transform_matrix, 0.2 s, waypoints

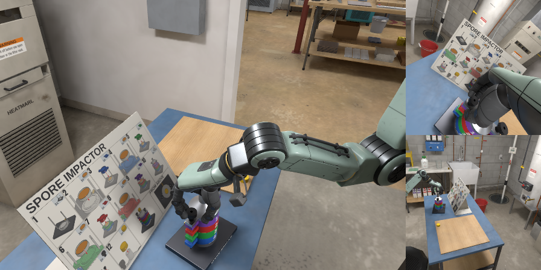R 229 483 969, 0 1 -100, 78 62 1, 34, tips 21 32 149, 31 82 150, 9 90 152, -14 48 80. Base. Camera -191 699 1520, 72 -39 -57, -46 -89 3
matrix: -0.620 0.785 0.004 0.229 0.785 0.620 0.010 0.483 0.005 0.009 -1.000 0.969; gripper: 0.034; thumb: 0.021 0.032 0.149; index: 0.031 0.082 0.150; middle: 0.009 0.090 0.152; ring: -0.014 0.048 0.080
base: 0.000 0.000 0.000

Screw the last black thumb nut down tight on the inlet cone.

matrix: -0.614 0.789 0.002 0.242 0.789 0.614 0.002 0.469 0.000 0.003 -1.000 0.966; gripper: 0.030; thumb: 0.020 0.032 0.149; index: 0.031 0.080 0.150; middle: 0.007 0.078 0.150; ring: -0.013 0.048 0.080
